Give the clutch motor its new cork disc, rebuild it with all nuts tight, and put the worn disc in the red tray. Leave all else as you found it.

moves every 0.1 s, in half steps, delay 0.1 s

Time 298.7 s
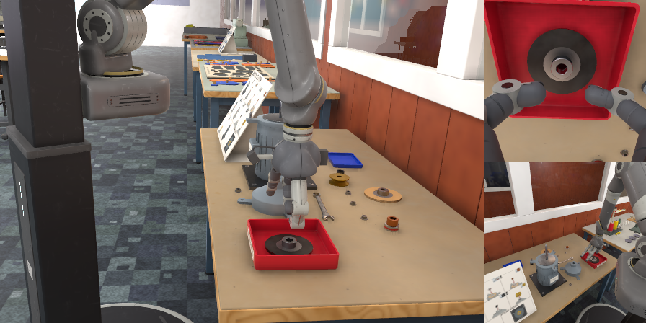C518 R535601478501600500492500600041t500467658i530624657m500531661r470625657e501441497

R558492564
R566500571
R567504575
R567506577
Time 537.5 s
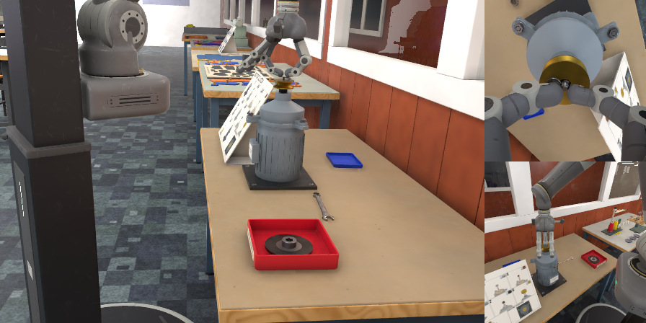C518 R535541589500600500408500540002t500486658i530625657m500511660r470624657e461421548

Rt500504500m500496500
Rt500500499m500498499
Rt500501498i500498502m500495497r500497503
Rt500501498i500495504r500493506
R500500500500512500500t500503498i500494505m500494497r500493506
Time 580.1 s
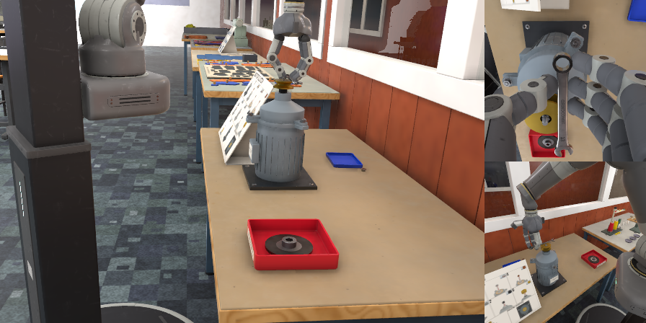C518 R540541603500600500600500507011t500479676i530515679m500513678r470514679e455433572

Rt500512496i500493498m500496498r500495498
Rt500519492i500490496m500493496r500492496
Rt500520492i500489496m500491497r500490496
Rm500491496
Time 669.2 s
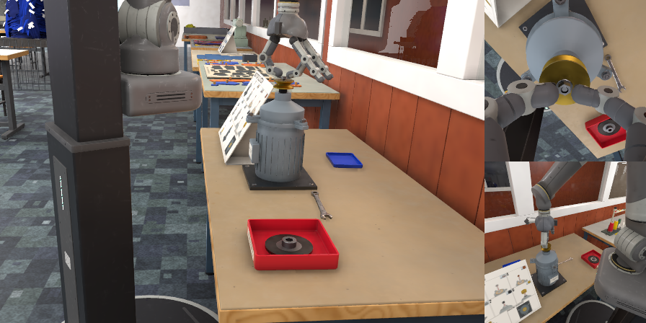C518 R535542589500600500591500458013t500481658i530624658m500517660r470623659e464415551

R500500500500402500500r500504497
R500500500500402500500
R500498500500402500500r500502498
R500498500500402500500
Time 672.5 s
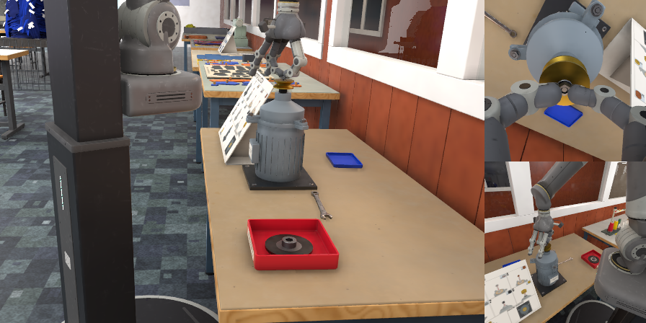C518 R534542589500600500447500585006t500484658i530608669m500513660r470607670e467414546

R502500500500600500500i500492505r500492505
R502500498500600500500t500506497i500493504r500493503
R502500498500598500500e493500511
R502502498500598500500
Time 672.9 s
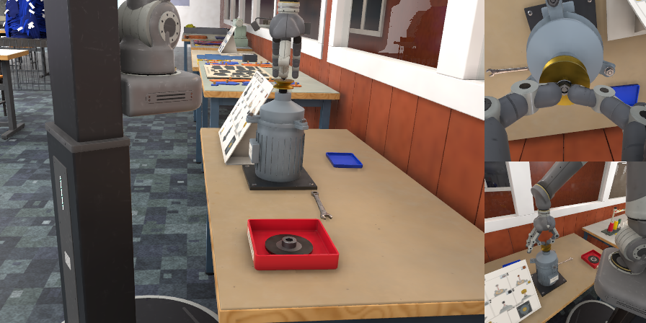C518 R535542589500600500522500598006t500484658i530599675m500513660r470598675e467415547

R500502498500600500500r500497501
R500502498500600500500
R500502498500600500500
R500502498500598500500
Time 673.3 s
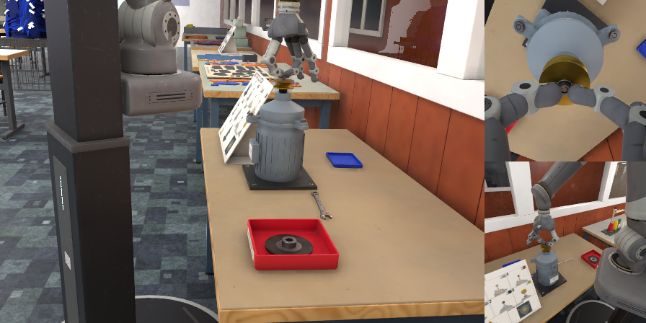C518 R535542589500600500578500563006t500484658i530598675m500513660r470595676e466415549

R500502498500598500500
R500502498500598500500
R500502498500600500500
R500502498498600500500e491504515
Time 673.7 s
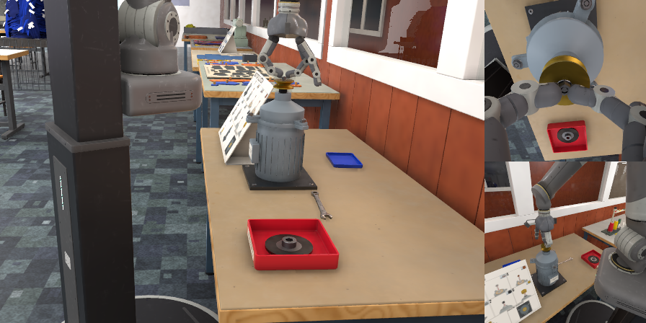C518 R535542589500600500598500482006t500484658i530598675m500513660r470595676e465415550

R500502498498600500500
R498502498500598500500
R498502498500598500500
R498502498500600500500e488504521
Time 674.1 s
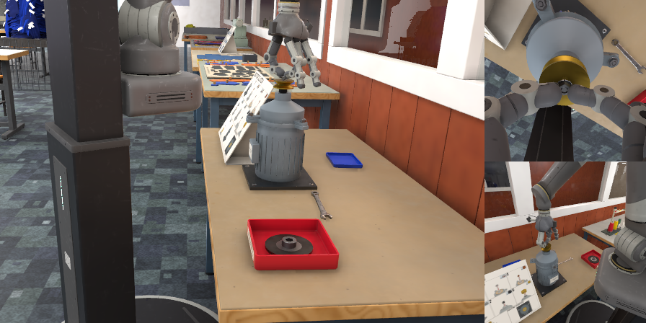C518 R535542589500600500565500424006t500484658i530598675m500513660r470595676e463416553

R498502498500598500500
R498502500500598500500
R498502500500600500500
R498502500498600500500
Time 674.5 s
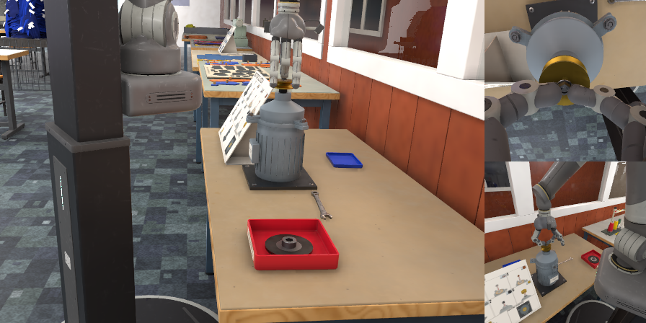C518 R535542588500600500484500401006t500484658i530598675m500513660r470595676e460416557

R500502500498598500500
R500502500500596500500t500505497i500499500m500493497
R500502500500564500500t500502499m500497499
R500502500500518500500t500499500i500501500m500501500
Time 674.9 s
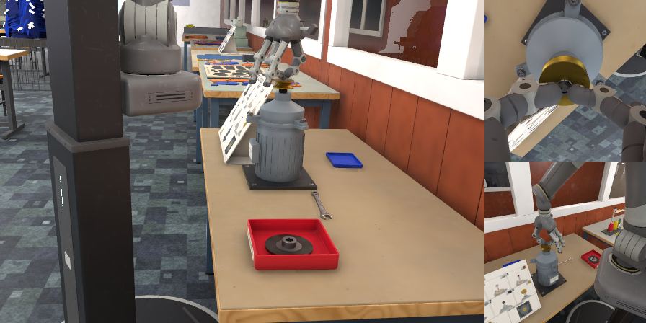C518 R535542588500600500423500436006t500484658i530597676m500513660r470595676e456418564

R500502500500480500500t500498500i500501500m500502500
R500502500500452500500t500496500m500504500
R500500500500428502500
R500500500500408502500
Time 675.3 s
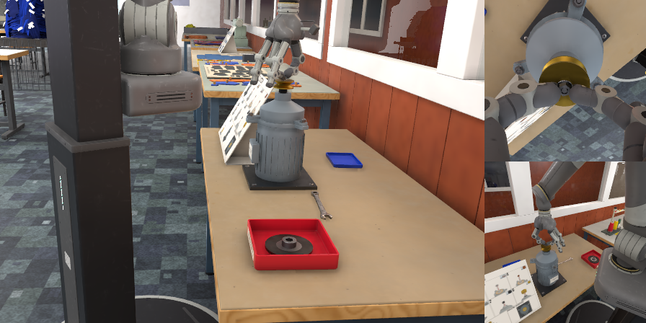C518 R535542588500600500438500422010t500482658i530598675m500515660r470595676e456418563

R502500500502402500500t500499500i500512493r500513493
R500498500502402500500i500515491r500520489
R500498498500402500500i500516490
R502500500500402500500i500513490r500514490
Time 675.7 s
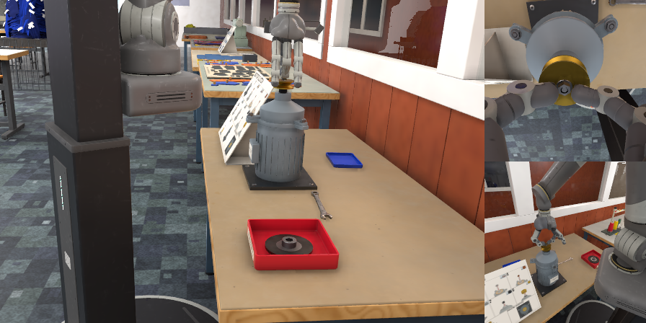C518 R535542588500600500499500400013t500480658i530607671m500517660r470605671e461416556

R502500500500402500500t500501500i500511491r500512491
R500500500500400500500i500509492r500510492
R498500500500402500500i500507495
R500500500502402500500
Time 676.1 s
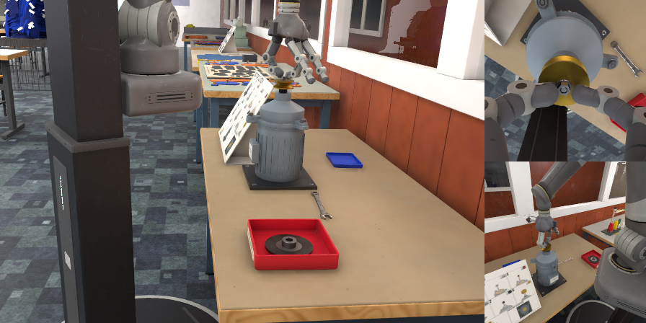C518 R535542588500600500575500434013t500481658i530622659m500517660r470623659e463415553

R500500500500402500500
R500500500500402500500r500501499
R500500502500402500500
R500500500500402500500
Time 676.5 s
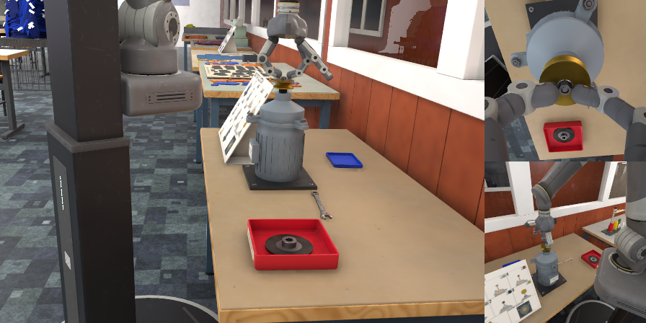C518 R535542589500600500600500495013t500481658i530624657m500517660r470624657e465415550

R500500500500402500500
R500500500500400502500
R500498500500400502500
R500500500500402500500e500500500
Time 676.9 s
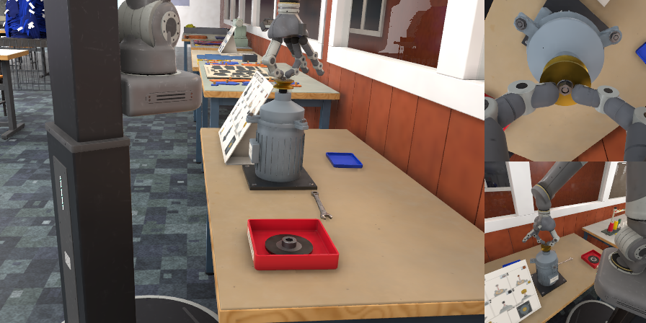C518 R535542589500600500568500573013t500481658i530624657m500517660r470625657e466415548

R500500500500402500500
R498500502500402500500
R500500500500402500500
R500500498500402500500
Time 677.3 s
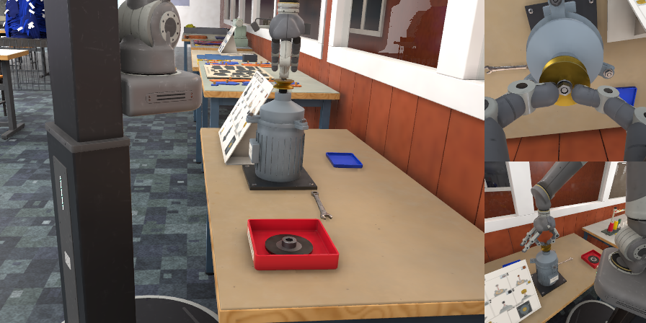C518 R535542589500600500499500600013t500481658i530624657m500517660r470625657e467415547

R500500500500402500500
R500500500500402500500
R500500500500402500500
R500500498500404500500
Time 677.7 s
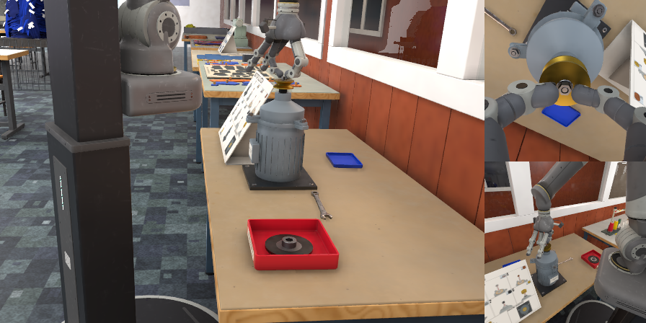C518 R535542589500600500430500571013t500481658i530624657m500517660r470625657e467414546

R500500500500436500500
R500500500500476500500
hold
hold
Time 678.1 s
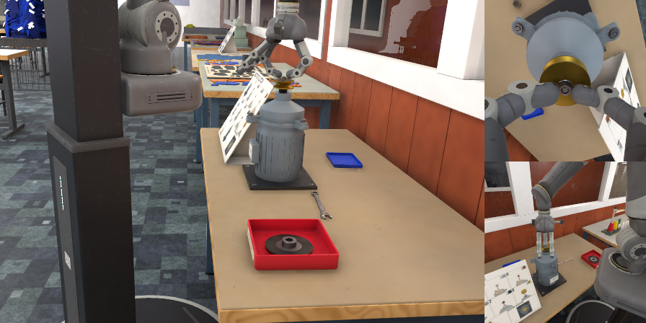C518 R535542589500600500408500539013t500481658i530624657m500517660r470625657e468414545

Rt500505500m500494500
hold
Rt500505500
Rt500501500m500500499
Rt500501498i500499501m500496497r500499501
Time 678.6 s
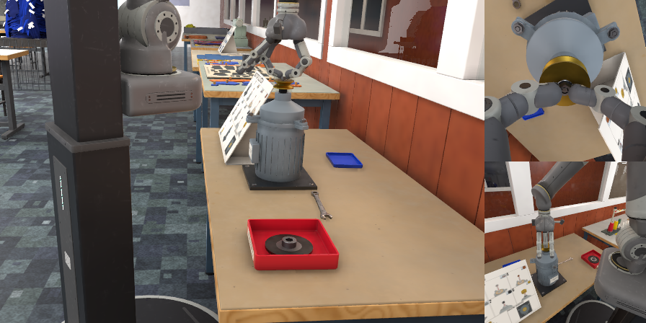C518 R535542589500600500408500540006t500484658i530624657m500514661r470625657e468414545

Rt500502498i500494505m500494496r500495504
R500500500500510500500i500493506r500494505
R500500500500532500500i500492506r500493506
R500500500500558500500t500503498i500492506m500493497r500493505
R500500500500582500500i500492506r500492506
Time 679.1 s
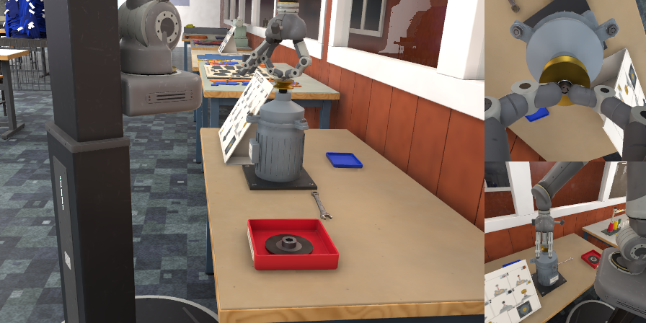C518 R535542589500600500413500550006t500484658i530618662m500513660r470619661e468414545

R500500500500594500500t500504497i500492505m500492496r500492506
R502500500500598500500t500505497i500492505m500491496r500492505
R502500500500600500500i500492505r500492505
R502500498500600500500i500492505r500492505e493502511
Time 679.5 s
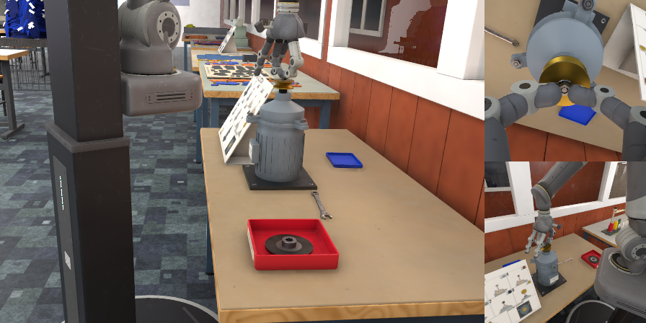C518 R535542589500600500464500593006t500484658i530608669m500513660r470610668e467414546

R502500498500600500500i500492505r500492505
R502502498500600500500i500493503r500492504
R500502498500600500500r500493504
R500500498500598500500i500497501r500494503
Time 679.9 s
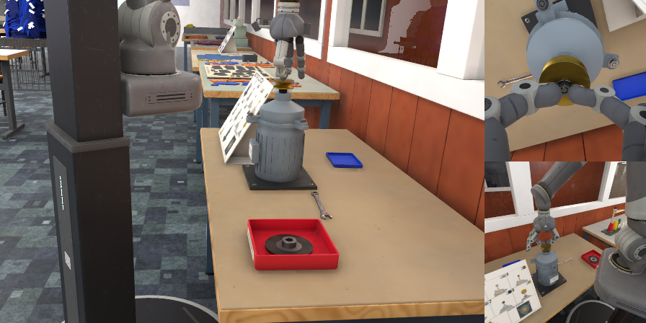C518 R535542589500600500540500592006t500484658i530599675m500513660r470601673e466415548

R500500498500598500500i500497501
R500502498500600500500
R500502498500600500500
R500502498500598500500
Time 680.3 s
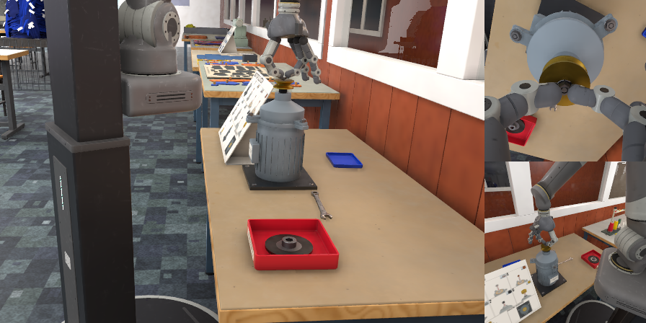C518 R535542589500600500593500538006t500484658i530595676m500513660r470595676e466415549

R500502498500598500500e491500513
R500502498500600500500
R498502498500600500500
R498502498500598500500
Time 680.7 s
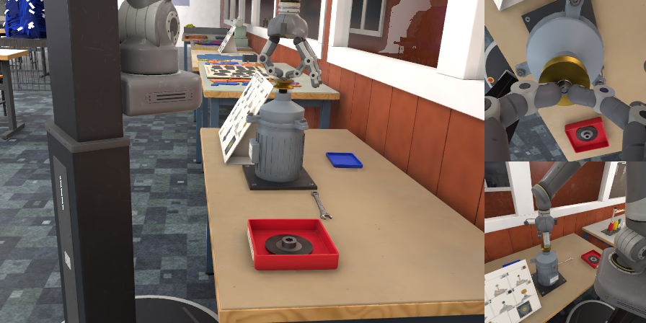C518 R535542589500600500593500462006t500484658i530595676m500513660r470595676e464415552

R498502498498598500500
R498502500498598500500
R498502500500598500500
R498502500500600500500e486506523
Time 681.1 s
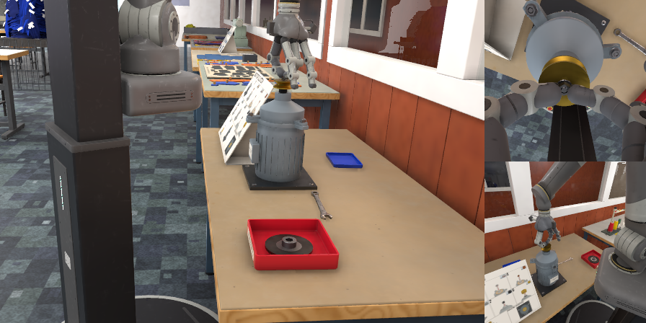C518 R535542588500600500541500409006t500484658i530595676m500513660r470595676e462416554

R498502500500600500500
R500502500500598500500
R500502500500598500500
R500502500498600500500
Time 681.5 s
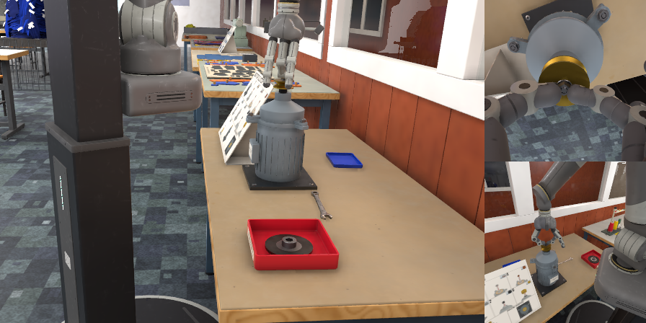C518 R535542588500600501466500406006t500484658i530595676m500512660r470595676e459417559

R500500500498582500500t500504498m500495498
R500500500500542500500t500501500m500499500
R500502500500498500500t500499500m500501500
R500502500500464500500t500497500m500503500
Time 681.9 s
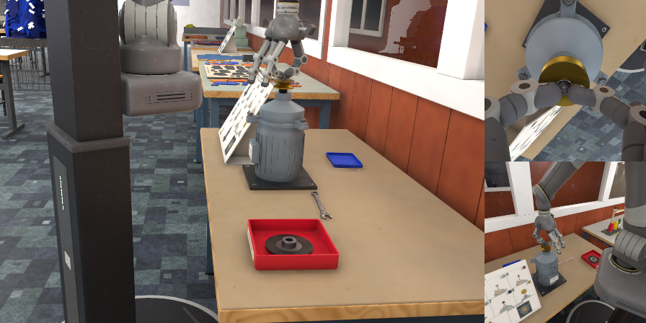C518 R534542588500600500421500439006t500484658i530595676m500513660r470595676e456419564

R502500500500438500500t500496500m500504500
R502500500500416500500t500497500
R500500500500402502500t500499500i500510495m500502500r500510495
R500500500500398500500i500520489r500517491
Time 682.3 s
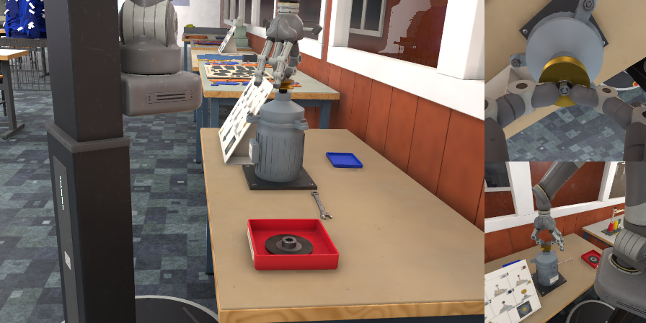C518 R535542588500600500446500416011t500481658i530595676m500515660r470595676e459417560

R500500500502414500500i500520489r500519489
R500500498500456500500i500516490r500516489
R500498500500488500500i500512491r500511491
Ri500509493r500510492
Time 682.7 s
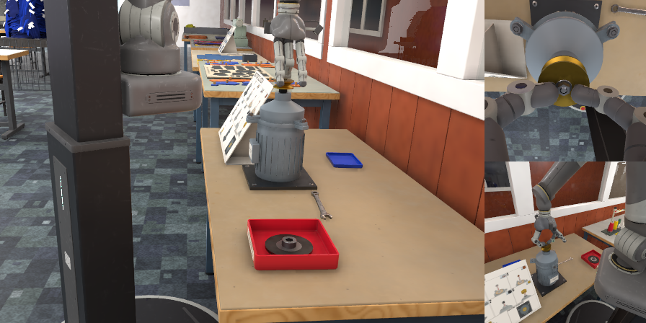C518 R535543588500600500511500401013t500480658i530615665m500517660r470614666e461416556

R500500500r500507494
Rt500505500i500503497m500495500r500505496
hold
Rt500505500m500495500
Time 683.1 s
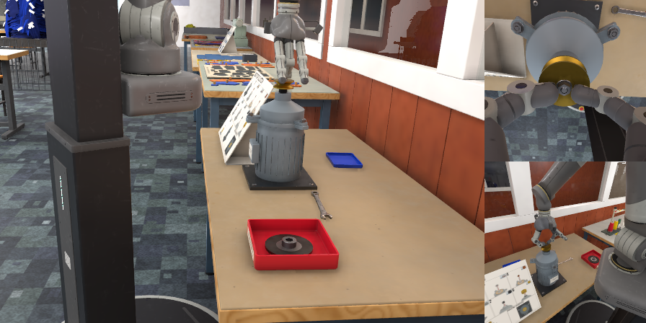C518 R535542588500600500512500401013t500480658i530623658m500516660r470624658e461416555

Rt500504500m500499500
Rt500501499i500503497m500496498
Rt500502497i500501499m500494496r500497503
R500502498500504500500i500499501r500495505
R500502498500514500500t500503498i500498501m500494497r500494505
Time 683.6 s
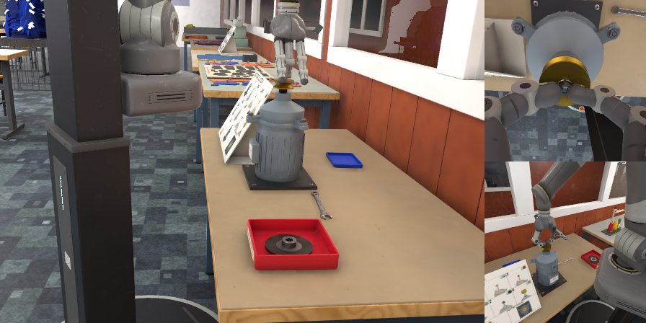C518 R535542589500600500512500401006t500484659i530620661m500513661r470625657e461416555

R500500500500526500500t500504498i500498502m500493497r500494505
R500500500500534500500t500505498i500496503r500495504
R500500500500532500500t500503498i500498502m500495498r500499500
R500500500500518500500t500501499i500501500m500499499r500503497
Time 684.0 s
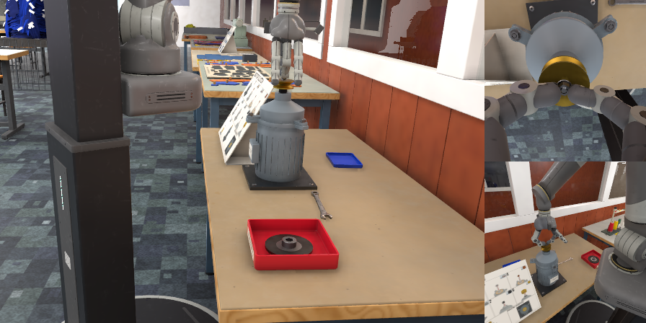C518 R535542588500600500494500400007t500483658i530617664m500513660r470615665e461416556

Rt500499500m500501500r500505496
Rt500497500m500503500
Rt500496500m500504500
Rt500495500i500502498m500506500r500506496
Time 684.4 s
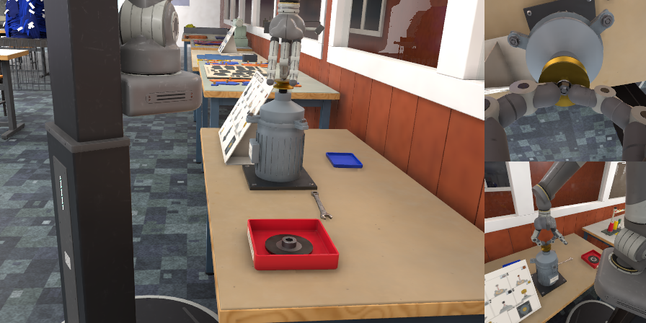C518 R535542588500600500486500401008t500483658i530617664m500513660r470613666e460416557

Ri500505496r500507494
hold
Ri500508493r500506495
hold
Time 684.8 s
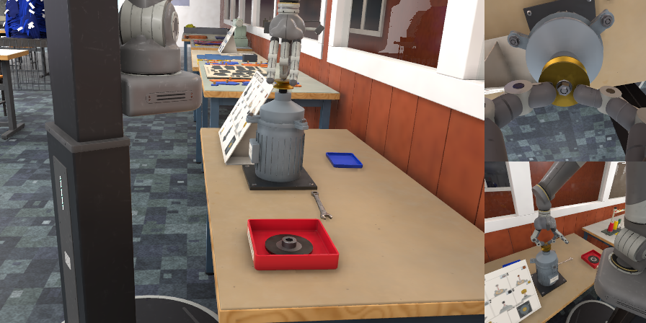C518 R535542588500600500487500401018t500478658i530619662m500519660r470621660e460416557

R500498500
R500492500i500504496
R500484500
R500482500i500504496
